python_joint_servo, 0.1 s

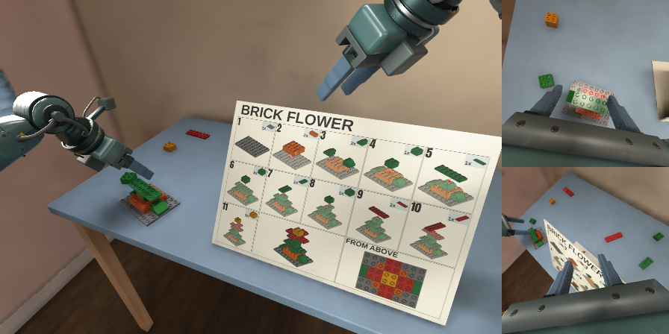R joints 104 58 -60 113 -88 96 37, 452 -224 313, 56 21 -81, 34 -94 -1, 46. L joints 74 38 -60 82 -104 76 -4, 617 166 99, 39 -36 -85, -68 -74 0, 83. Torso joints 256. Base. Head -11 35. Camera 116 -17 421, 80 -16 -57, -20 -98 0
right.servo_j([1.823, 1.012, -1.052, 1.978, -1.531, 1.676, 0.650])
right.gripper.move(0.046)
left.servo_j([1.291, 0.655, -1.044, 1.431, -1.815, 1.326, -0.071])
left.gripper.move(0.083)
torso.move(0.256)
base.move(0.000, 0.000, 0.000)
head.move(-0.199, 0.612)

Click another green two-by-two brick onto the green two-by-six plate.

left.servo_j([1.322, 0.604, -1.069, 1.294, -1.885, 1.324, 0.014])
left.gripper.move(0.052)
head.move(-0.197, 0.611)
